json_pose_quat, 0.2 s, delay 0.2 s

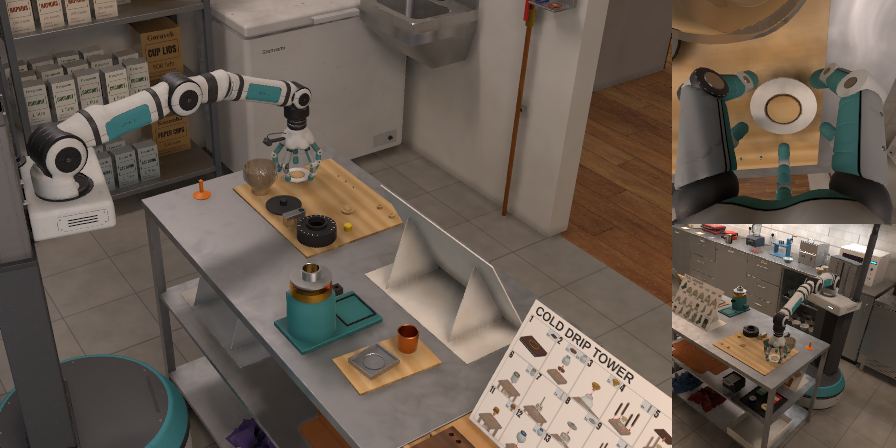R 770 225 819, 0 0 -100, 77 64 0, 101, tips 0 -58 146, 56 -18 146, 34 47 147, -35 48 147, -56 -18 147. Base. Camera -20 -2019 2146, 32 78 -54, 93 -37 1
{"arm": {"position": [0.770, 0.225, 0.819], "rotation": [0.001, 0.423, 0.906, 0.001], "gripper": 0.101, "thumb": [0.000, -0.058, 0.146], "index": [0.056, -0.018, 0.146], "middle": [0.034, 0.047, 0.147], "ring": [-0.035, 0.048, 0.147], "little": [-0.056, -0.018, 0.147]}, "base": [0.000, 0.000, 0.000]}

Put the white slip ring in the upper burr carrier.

{"arm": {"position": [0.770, 0.225, 0.811], "gripper": 0.100, "index": [0.055, -0.018, 0.146], "ring": [-0.034, 0.047, 0.147], "little": [-0.055, -0.018, 0.147]}}
